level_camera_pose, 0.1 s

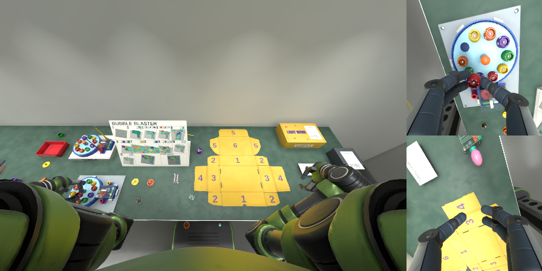R 481 652 196, 0 100 0, -34 0 -94, 26, tips 0 -23 146, 12 21 147, -12 21 147. L -623 716 153, -1 100 -3, 28 3 96, 18, tips 0 19 145, 12 -15 147, -12 -17 147. Base. Head 0 54. Camera 1565, 0 81 58, 100 0 0
R620663299500600500466500406026t500500500i500500500m500500500 L344679288499600497528503596018t500500500i500500500m500500500 B500500500 E500500

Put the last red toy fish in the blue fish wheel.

L332680286499600496524504597003t500495499i500504499m500505498
